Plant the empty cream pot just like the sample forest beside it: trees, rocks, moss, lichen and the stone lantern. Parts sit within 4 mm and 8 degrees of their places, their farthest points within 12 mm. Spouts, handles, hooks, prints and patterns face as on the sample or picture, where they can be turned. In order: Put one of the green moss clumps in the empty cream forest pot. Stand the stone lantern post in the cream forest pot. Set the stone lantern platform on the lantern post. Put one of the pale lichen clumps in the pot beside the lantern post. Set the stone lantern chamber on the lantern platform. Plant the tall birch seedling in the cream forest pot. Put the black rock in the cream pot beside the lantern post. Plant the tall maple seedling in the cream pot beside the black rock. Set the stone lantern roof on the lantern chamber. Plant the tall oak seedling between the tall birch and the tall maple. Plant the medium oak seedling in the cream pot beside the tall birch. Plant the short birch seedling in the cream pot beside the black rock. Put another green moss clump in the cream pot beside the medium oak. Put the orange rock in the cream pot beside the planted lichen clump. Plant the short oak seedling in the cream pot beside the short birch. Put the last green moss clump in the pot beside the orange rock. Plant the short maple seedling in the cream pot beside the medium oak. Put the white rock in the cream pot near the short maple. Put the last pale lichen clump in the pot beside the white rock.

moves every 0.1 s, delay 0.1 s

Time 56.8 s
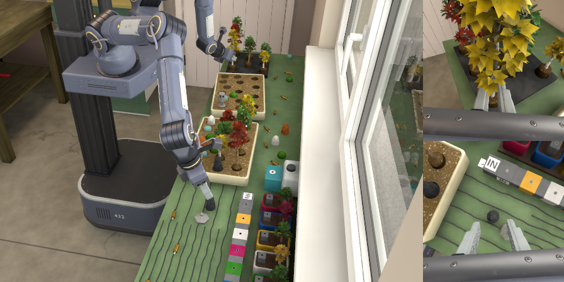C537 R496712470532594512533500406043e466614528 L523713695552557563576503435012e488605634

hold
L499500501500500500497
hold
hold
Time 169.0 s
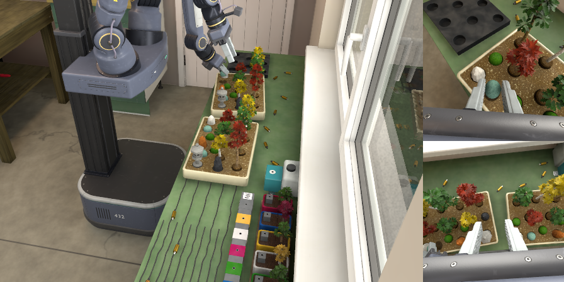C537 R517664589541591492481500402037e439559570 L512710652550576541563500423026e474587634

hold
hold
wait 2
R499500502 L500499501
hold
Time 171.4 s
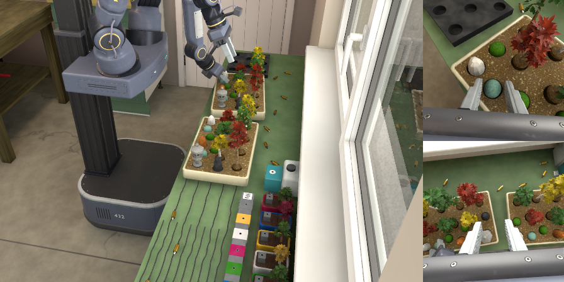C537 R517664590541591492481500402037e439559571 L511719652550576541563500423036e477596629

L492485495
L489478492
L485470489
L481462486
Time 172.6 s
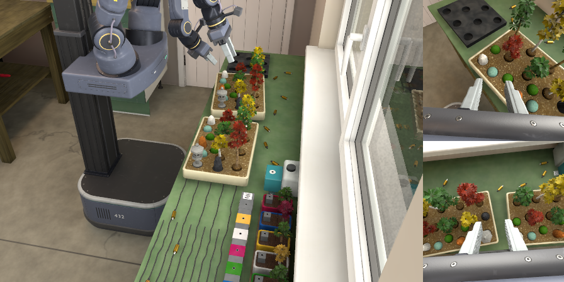C537 R517664590541591492481500402037e439559571 L498691641550576541563500423036e463573642

hold
hold
hold
L499499501
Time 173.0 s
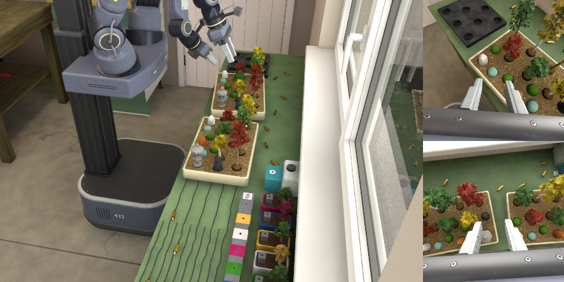C537 R517664590541591492481500402037e439559571 L498691641550576541563500423036e463573642

hold
hold
hold
hold
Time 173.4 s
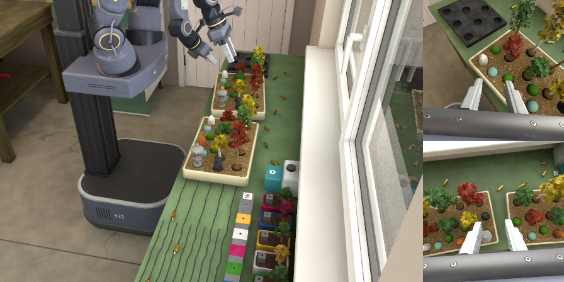C537 R517664590541591492481500402037e439559571 L498691641550576541563500423036e463573642

done
